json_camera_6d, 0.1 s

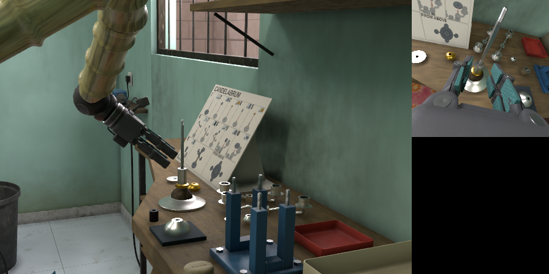R -104 44 1292, 74 60 28, 21 19 -96, 41. Camera 1259, 1 -98 -20
{"arm": {"position": [-0.104, 0.044, 1.292], "rotation": [0.635, -0.772, -0.020, 0.207, 0.195, -0.959], "gripper": 0.041}}

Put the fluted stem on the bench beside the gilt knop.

{"arm": {"position": [-0.100, 0.048, 1.294], "rotation": [0.635, -0.772, -0.019, 0.207, 0.194, -0.959], "gripper": 0.040}}
